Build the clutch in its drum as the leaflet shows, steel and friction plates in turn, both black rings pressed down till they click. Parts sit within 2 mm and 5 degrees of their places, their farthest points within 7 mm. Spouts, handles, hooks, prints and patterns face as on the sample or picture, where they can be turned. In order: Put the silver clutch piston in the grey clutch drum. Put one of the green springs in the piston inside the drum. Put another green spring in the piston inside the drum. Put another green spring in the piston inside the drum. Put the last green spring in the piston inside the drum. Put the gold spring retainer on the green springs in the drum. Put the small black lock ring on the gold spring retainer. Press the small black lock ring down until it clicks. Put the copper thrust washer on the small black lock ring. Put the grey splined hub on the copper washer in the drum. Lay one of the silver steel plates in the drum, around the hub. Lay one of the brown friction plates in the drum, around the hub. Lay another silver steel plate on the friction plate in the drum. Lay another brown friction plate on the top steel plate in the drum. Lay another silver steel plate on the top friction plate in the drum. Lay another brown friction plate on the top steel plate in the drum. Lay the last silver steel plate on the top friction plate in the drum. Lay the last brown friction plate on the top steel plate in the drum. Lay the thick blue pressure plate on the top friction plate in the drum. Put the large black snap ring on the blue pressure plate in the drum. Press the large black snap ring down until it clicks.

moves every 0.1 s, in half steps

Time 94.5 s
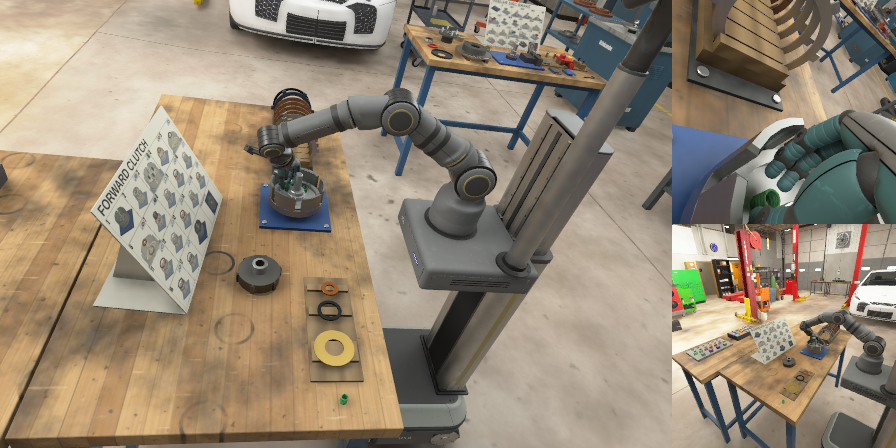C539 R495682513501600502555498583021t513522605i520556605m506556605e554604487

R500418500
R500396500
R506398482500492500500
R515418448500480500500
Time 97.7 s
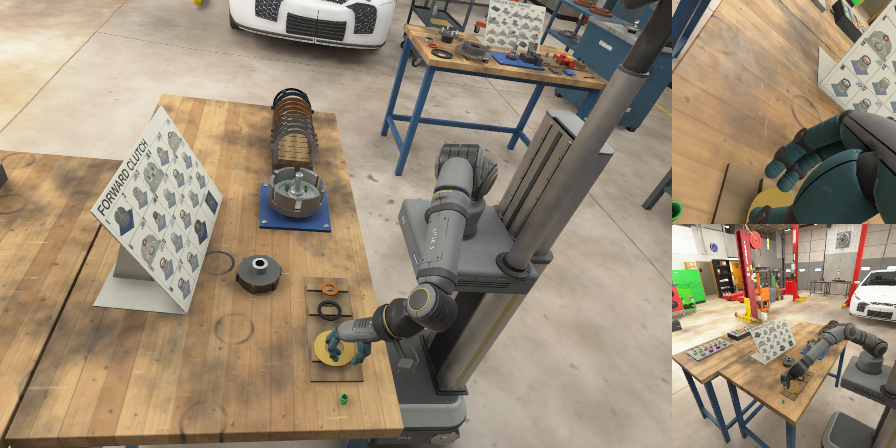C539 R536677369500600501403500525021t513522605i520556605m506556605e581607437

R517560445497478501500e501560468
R507554472e498542480
R501536491
hold
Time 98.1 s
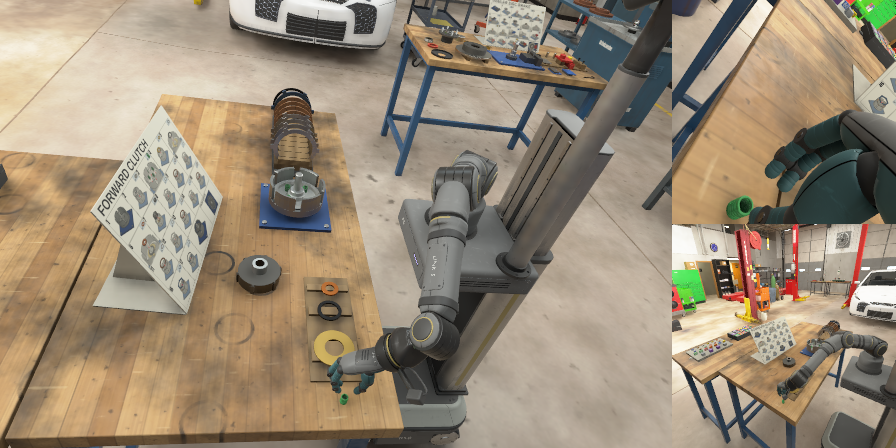C539 R538687361500600500401500516021t513522605i520556605m506556605e581615433

hold
hold
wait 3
R500498504
hold
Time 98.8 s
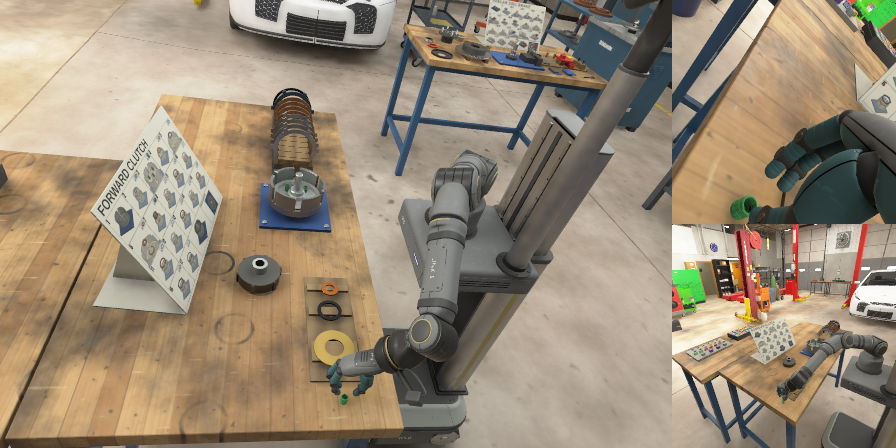C539 R538688361500600500401500516021t513522605i520556605m506556605e581615433

hold
hold
R499506502501498498500
R499516502
R499528502
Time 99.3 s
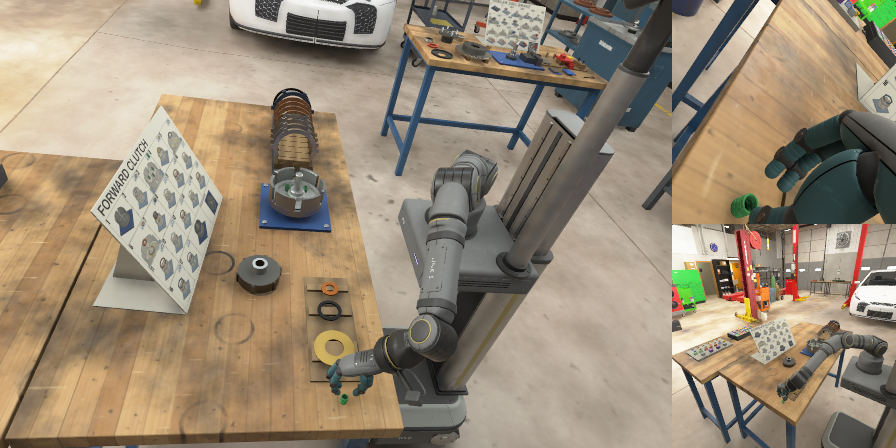C539 R538689361501600500401501515021t513522605i520556605m506556605e580616433

R499536502
R500532500
R499526502
hold
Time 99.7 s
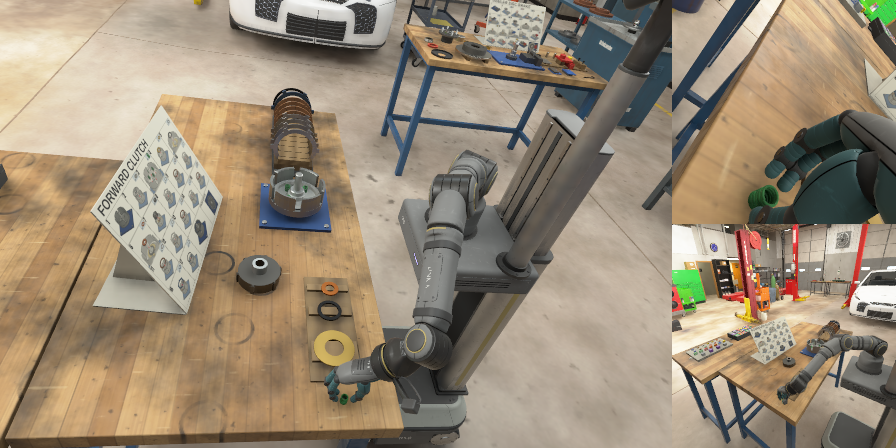C539 R538695361501600500401501515021t513522605i520556605m506556605e580619432

hold
R499500502
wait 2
Rt500506500i500495500m500494500
hold
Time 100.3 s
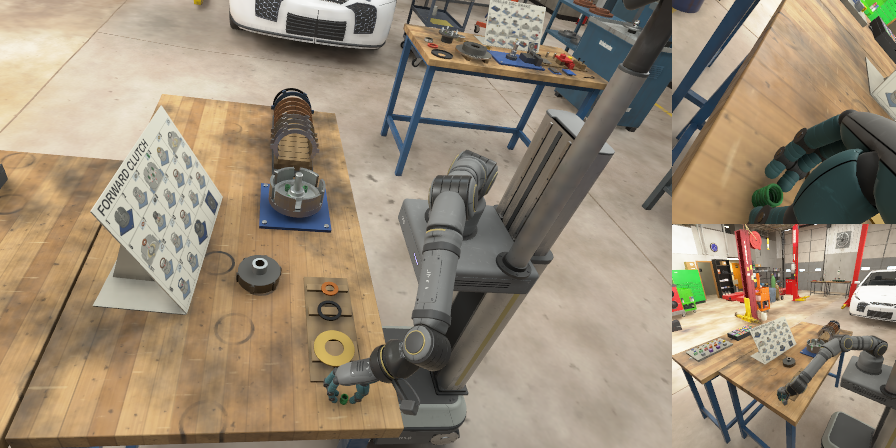C539 R538696361501600500401501515020t513523605i520556605m506555605e580619431

Rt500506500i500494500
Rt500506500i500494500m500494500
Rt500505500i500494500m500494500
Rt500502499i499499499m499499499
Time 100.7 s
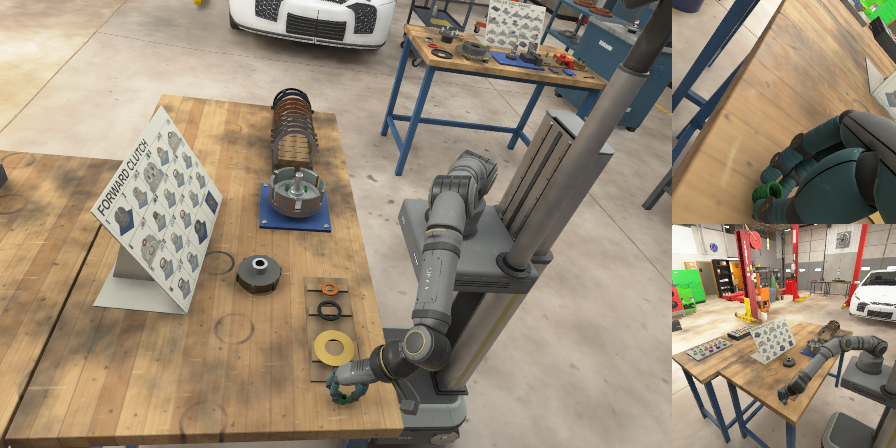C539 R538695361501600500401501515008t513528605i521550606m506549606e580619431

Rt500506498i499498499m499498498
Rt501511496i499497498m499497497
Rt501512496i499494498m500495498
hold
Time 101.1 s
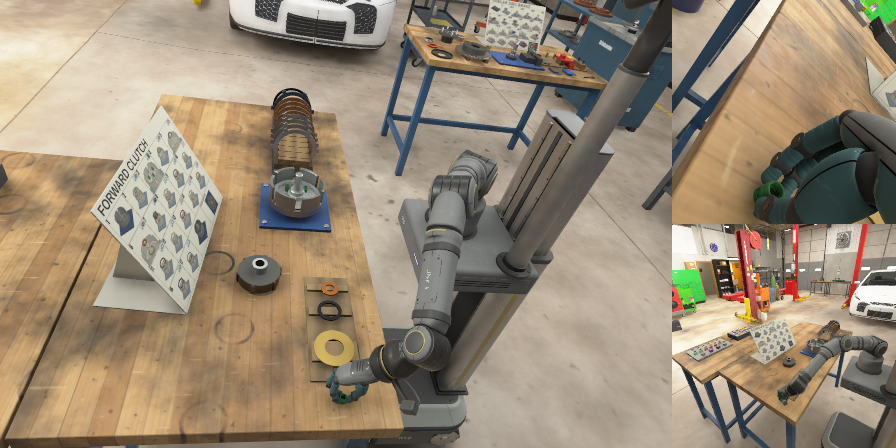C539 R538696361501600500401501515007t513530604i520550605m505549605e580619431

hold
hold
R499488502
R501472503
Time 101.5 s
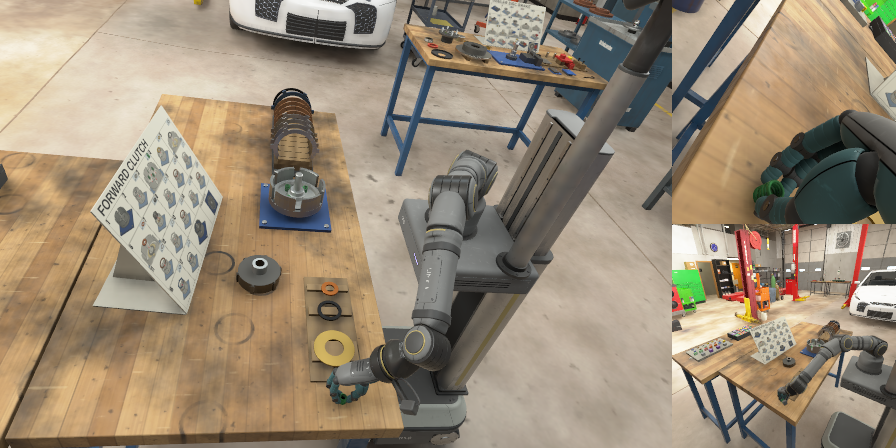C539 R538695361501600500401501515006t513530604i520550605m505549605e580619432

R498446508500502500500
R496426519500508500500
R489426547500520500500
R484438574500532500500
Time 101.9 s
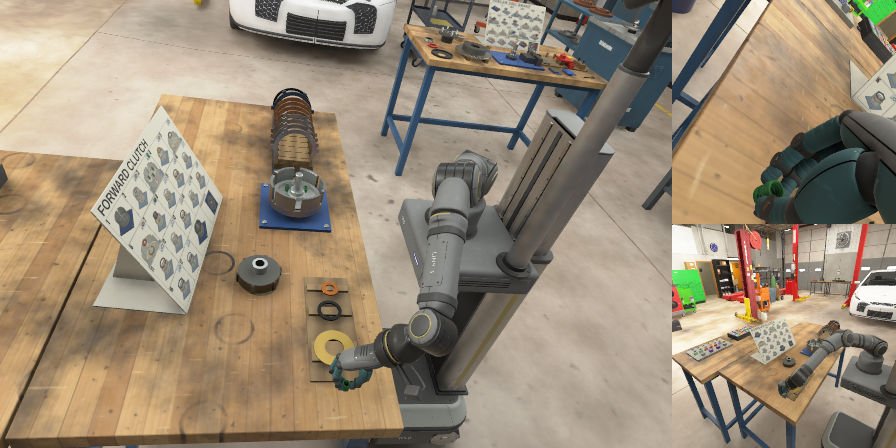C539 R538684364501600500402501519006t513530604i520550605m505549605e580612435

R479458594500542500500
R477472601502546501500
R478480603503546499500e485458540
R478484603503546499500e486462543
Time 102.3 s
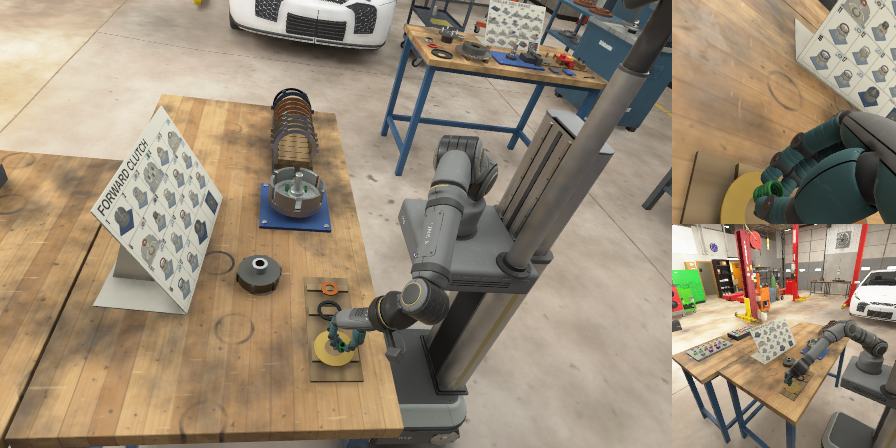C539 R534678381500600500410500544006t513530604i520550605m505549605e579601442

R478484603501546498500
R476482602500546500500
R476482602500546500500
R476482602500544500500
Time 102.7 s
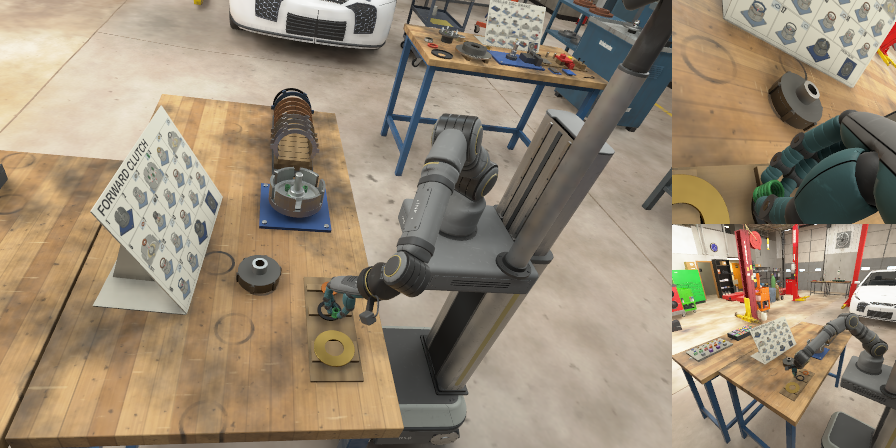C539 R531675399500600500426501567006t513530604i520550605m505549605e577595450

R479484602501544498500
R479482602501544498500
R477482601503546499500
R476482602502546501500
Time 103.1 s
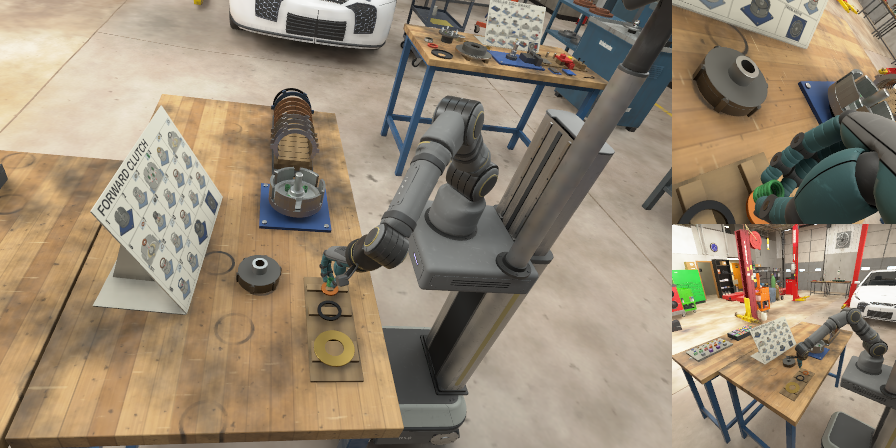C539 R527673417501600500447501585006t513530604i520550605m505549605e577589457

R476482602500546500500
R478482603500546500500
R479482602501544498500
R477484601501544498500e494488538
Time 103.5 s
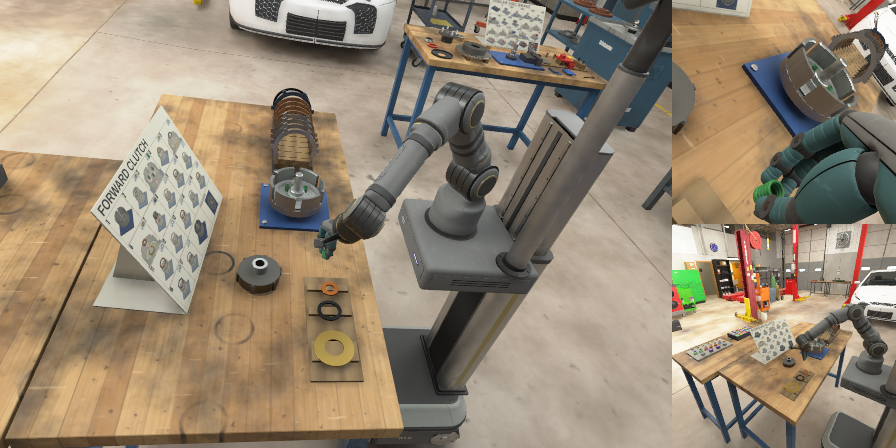C539 R523670435500600500474501596006t513530604i520550605m505549605e578586464

R477484601500544500500e492490537
R477484601500546500500
R479482602502546501500
R477482601501544498500
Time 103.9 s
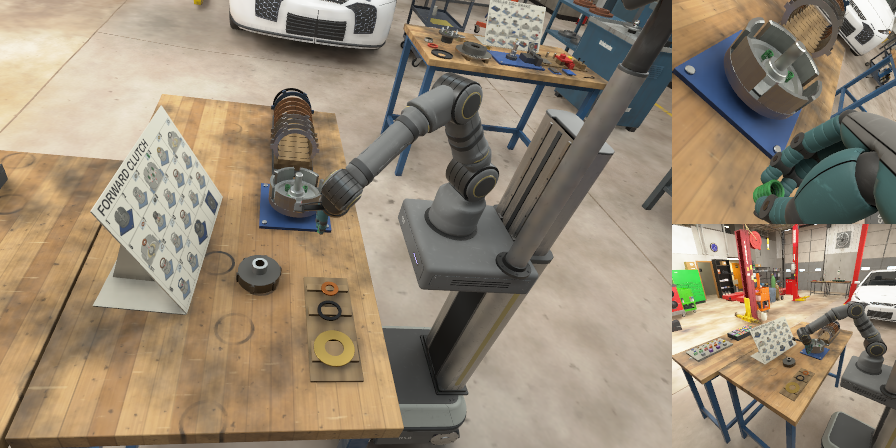C539 R520667453500600499501501600006t513530604i520550605m505549605e577584470

R476482602501544498500
R476484602500544500500
R479484602502546501500
R479484602502546501500
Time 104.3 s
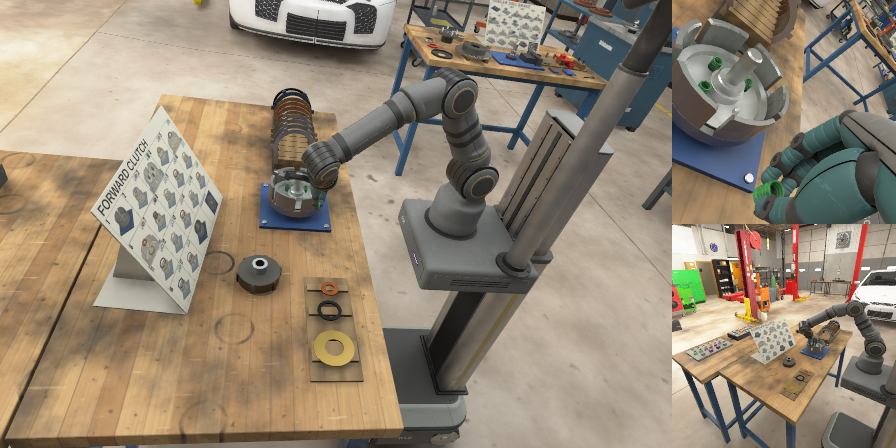C539 R516664471500600499529500596006t513530604i520550605m505549605e575583475

R477482601500544500500
R477484601500544500500
R479486602500544500500
R478494599502544501500
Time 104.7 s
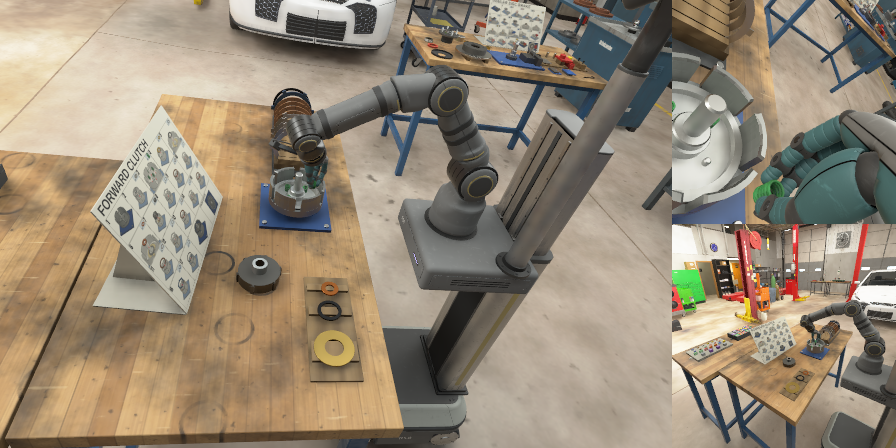C539 R512661489500600499554501584006t513530604i520550605m505549605e572585480

R483522583502536501500
R486556559500526500500t500510497i498493498
R492580533500514500500
R497584512e469530509
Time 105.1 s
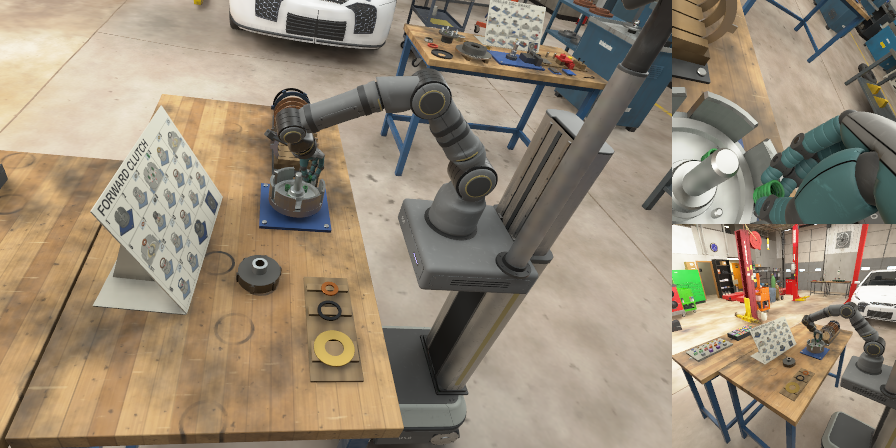C539 R510669501500600500569500573006t513530604i520549605m505549605e565590483

R501570503
R502550501
R500526500
hold
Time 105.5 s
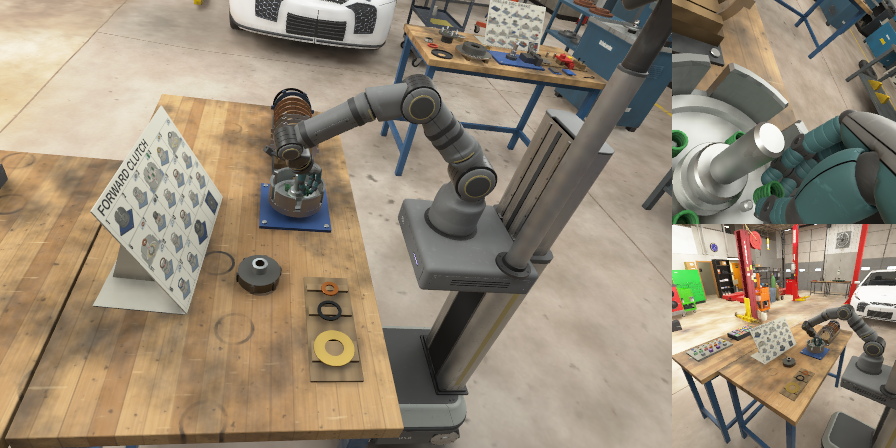C539 R510679501500600500569500572006t512529604i520549605m505549605e562594484

R500502500
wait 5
R500500500
hold
hold
R501506498501500498500
